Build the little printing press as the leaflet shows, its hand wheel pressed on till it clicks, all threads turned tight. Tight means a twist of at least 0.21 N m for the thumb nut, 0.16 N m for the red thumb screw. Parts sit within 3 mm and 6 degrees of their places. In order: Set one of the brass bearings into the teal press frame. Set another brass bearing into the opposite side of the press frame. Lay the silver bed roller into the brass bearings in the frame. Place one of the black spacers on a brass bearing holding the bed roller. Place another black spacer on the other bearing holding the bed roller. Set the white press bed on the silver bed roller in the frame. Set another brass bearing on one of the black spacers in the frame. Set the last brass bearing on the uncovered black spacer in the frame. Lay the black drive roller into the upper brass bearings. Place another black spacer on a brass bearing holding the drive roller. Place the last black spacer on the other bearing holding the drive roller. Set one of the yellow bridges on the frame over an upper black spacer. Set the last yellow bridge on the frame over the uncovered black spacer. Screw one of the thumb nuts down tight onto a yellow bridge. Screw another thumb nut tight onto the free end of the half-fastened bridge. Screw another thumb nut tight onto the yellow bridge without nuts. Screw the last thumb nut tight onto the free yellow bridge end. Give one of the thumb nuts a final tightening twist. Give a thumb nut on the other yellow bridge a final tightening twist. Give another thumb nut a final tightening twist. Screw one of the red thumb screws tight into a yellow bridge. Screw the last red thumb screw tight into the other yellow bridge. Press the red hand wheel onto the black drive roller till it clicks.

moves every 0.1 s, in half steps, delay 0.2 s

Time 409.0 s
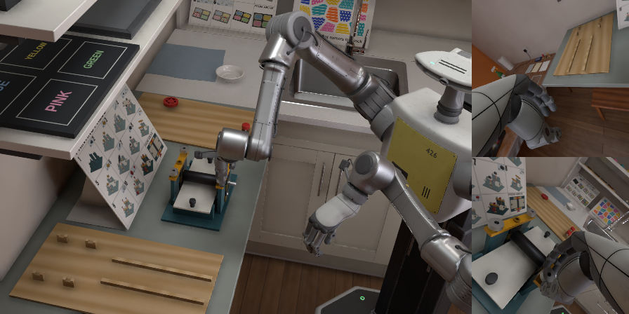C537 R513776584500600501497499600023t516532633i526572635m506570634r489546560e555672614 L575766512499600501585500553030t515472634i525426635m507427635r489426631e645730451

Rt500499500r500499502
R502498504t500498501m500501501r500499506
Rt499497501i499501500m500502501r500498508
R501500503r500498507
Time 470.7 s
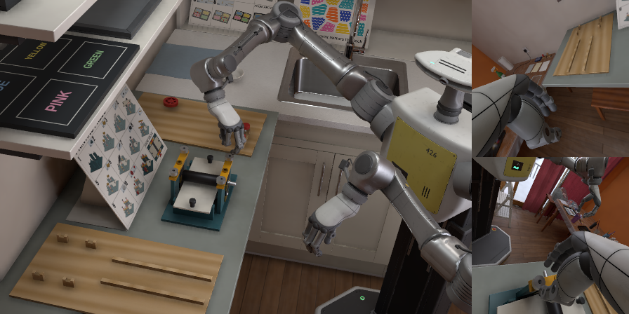C537 R519767613500600500562500422034t514526634i526576636m507576636r489543571e559699691 L575766512500600500585500553030t515472634i525426635m507427635r489426631e645730451

R503524499
R503532502
R504530500
R503524499
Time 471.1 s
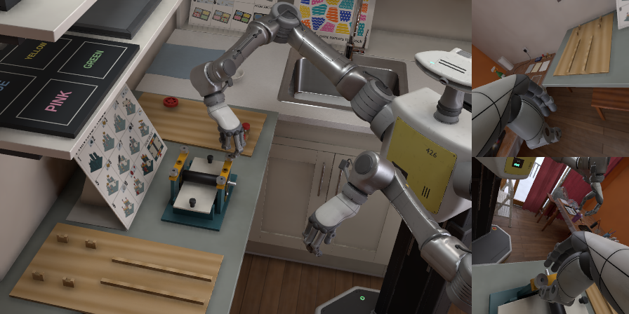C537 R519771613500600500562500422034t514526634i526576636m507576636r489543571e558700691 L575766512500600500585500553030t515472634i525426635m507427635r489426631e645730451

R503514499
R504508500t500503500i500498500m500498500
Rt501506500i500494500m500494500
Rt501509500i500491500m500491500
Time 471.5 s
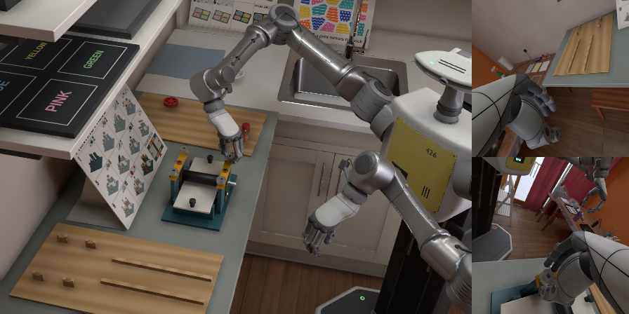C537 R519776613500600500562500422034t514526634i526576636m507576636r489543571e557701691 L575766512500600500585500553030t515472634i525426635m507427635r489426631e645730451

R503498499t502510500i500492500m500490500
Rt500502500i500494500m500499500
Rt501509497i499495498m500495497
Rt503525491i498488496m499487494r500501498
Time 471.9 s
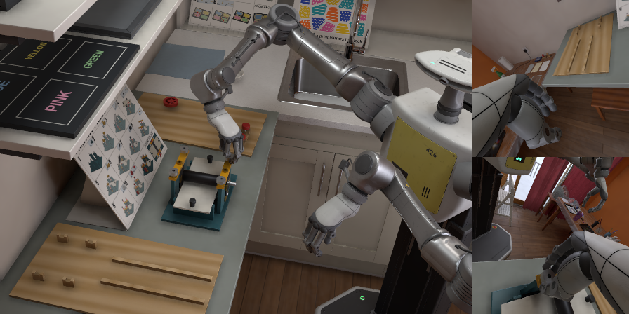C537 R519776613500600500562500422021t515532635i526567636m507570637r489543571e557701691 L575766512500600500585500553030t515472634i525426635m507427635r489426631e645730451

Rt504536484i497483493m499481491r500500497
R503498499502504501500t503531487i497485494m499483493r500500497
R504496498502524501500t503532487i497485494m499482492r500500497
R503496499500548500500t503531487r500500497
R503498499499560502500t504534485i497484494m498481492r500500497e535504538
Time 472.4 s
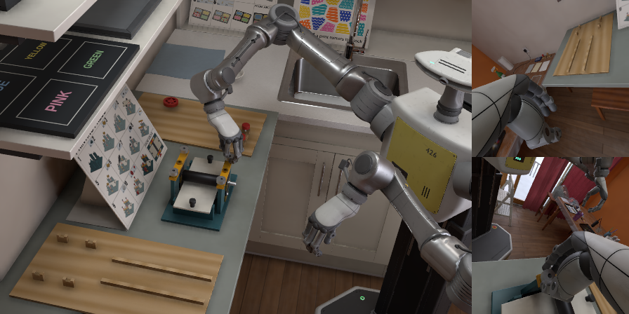C537 R519777613500600500561500421017t516534634i526566635m507569635r489543568e557701691 L575766512500600500585500553030t515472634i525426635m507427635r489426631e645730451

R503498499499560502500t504537483i496484494m498479491r500501497
R503496499499556502500t505540481i496482493m498477489r500501497
R501496498499548502500t505540480r500501497
R501498498499530502500t505539481
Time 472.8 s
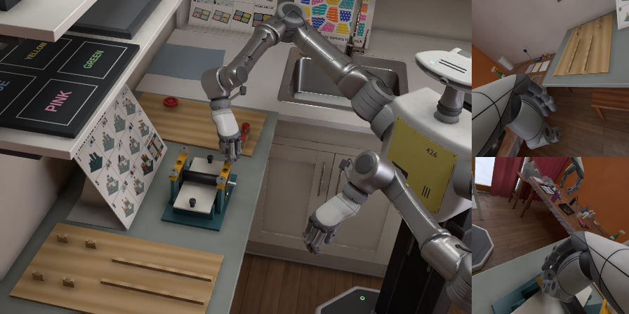C537 R519777613500600501527501404017t516534634i527565635m507569636r489544564e564703699 L575766512499600500585500553030t515472634i525426635m507427635r489426631e645730451

Rt504537482i494483493m501480490r500501498
Rt504536484m501481491
Rt504535484i494484493r500502499
Rt503527490i496488496m499486494r500501500
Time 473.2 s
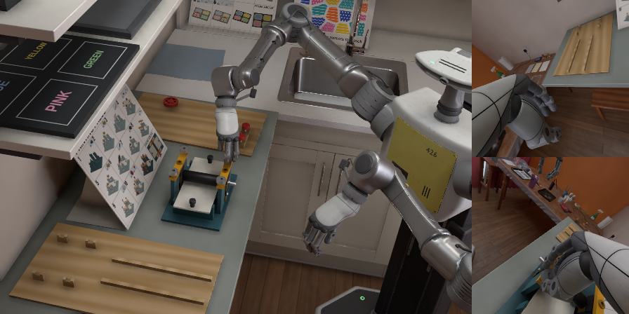C537 R519777613500600500505500400016t516535634i528565635m506568635r489545561e568705704 L575766512500600500585500553030t515472634i525426635m507427635r489426631e645730451

Rt501510497i499496498m500495498r500499500
Rt500500499i501500500m501500500
Rt500500499m501501500
Rt500500499i499501500
Rt500501500m500501500
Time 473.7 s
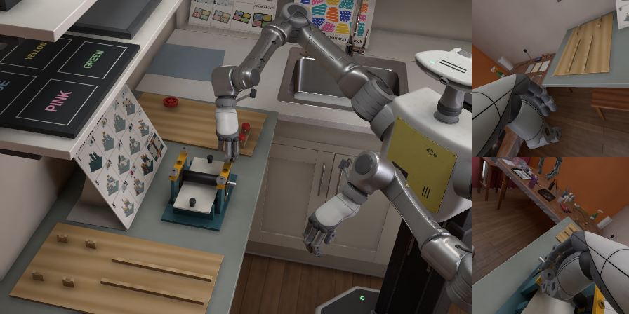C537 R519777613500600500505500400019t516533634i529566635m507569636r489545560e568705704 L575766512500600500585500553030t515472634i525426635m507427635r489426631e645730451

Rt500499500i499502500m500503500
Rt499495500i499506499m500507499r500499503
Rt499492500i499509499m500507499r500499506
Rt499495500i498507500m500503500r500499506
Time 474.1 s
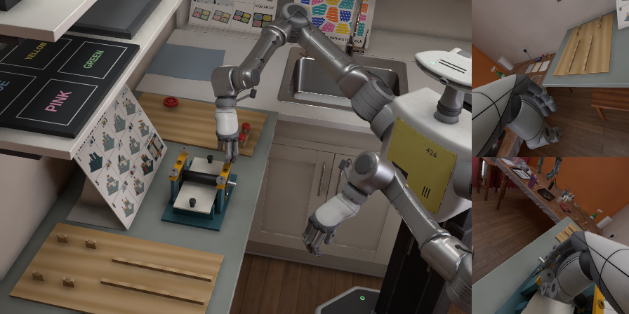C537 R519777613500600500505500400023t515531634i528569635m507571636r489545560e569705704 L575766512500600500585500553030t515472634i525426635m507427635r489426631e645730451

R504494500t500499500i498502500r500499506
R504482500i499499500m500499500r500500505
R505468503t500498500i500502500m500502500
R508452521500502500500t499496500i500504501m500504500r500500502
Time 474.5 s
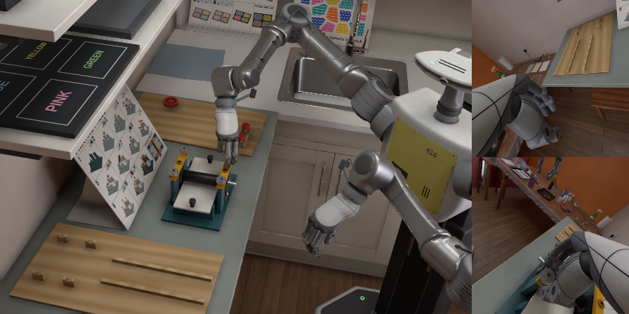C537 R519776613500600500505500400036t514525634i526577635m507577635r489543567e569705704 L575767512500600500585500553030t515472634i525426635m507427635r489426631e645730451

R513444546500504500500
R521464579501508498500
R524492605501512498500
R525512615501514498500
